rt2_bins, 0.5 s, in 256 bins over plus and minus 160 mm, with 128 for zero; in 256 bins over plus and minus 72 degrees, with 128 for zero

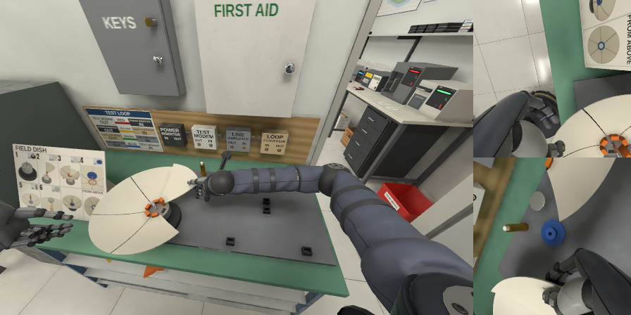R 599 15 1006, 61 76 -23, 21 -43 -88, 0, tips 15 39 124, 24 52 125, 7 52 124, -10 43 56, -22 42 50. L 507 365 1050, 4 -86 -50, 9 -50 86, 26, tips 15 -26 125, 23 -68 126, 7 -67 125, -10 -40 66, -21 -39 60. Base. Camera 133 -25 1468, 76 -24 -61, -30 -95 0

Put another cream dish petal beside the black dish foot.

0 127 129 114 131 128 128 255 128 128 128 128 128 128 128 128 128 128 128 128 128 128 128 128 128 128 128 128 128 185 128 128 128 128 128 128 128 128 128 128 128 128 128 128 128 128 128 128
